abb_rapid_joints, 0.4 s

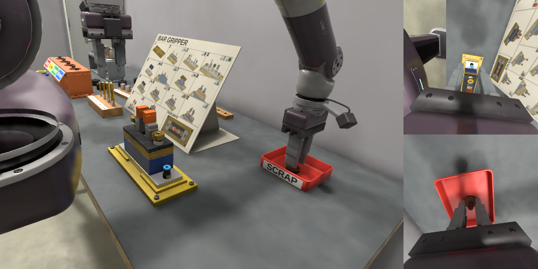R joints 0 56 17 58 0 48 -90, 582 -187 36, 0 0 -100, -100 -1 0, 24. L joints -10 -10 21 134 0 35 -80, 280 151 197, 0 0 -100, 100 0 0, 34. Torso joints 712. Base. Camera 90 -442 317, 57 71 -42, 80 -60 6
T_ROB_R: MoveAbsJ [-0.2,56.4,17.3,58.0,0.0,47.9,-90.3], vmax, fine, tool0;
T_ROB_R: g_MoveTo 23.7;
T_ROB_L: MoveAbsJ [-10.1,-10.1,21.1,133.6,-0.4,35.4,-79.9], vmax, fine, tool0;
T_ROB_L: g_MoveTo 34.0;
Set_torso [712.2];
Set_base [0.0,0.0,0.0];

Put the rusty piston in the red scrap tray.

T_ROB_R: MoveAbsJ [-0.2,52.4,16.8,60.0,0.0,50.4,-90.3], vmax, fine, tool0;
T_ROB_L: MoveAbsJ [-10.1,-10.2,21.1,133.6,-0.4,35.4,-79.9], vmax, fine, tool0;
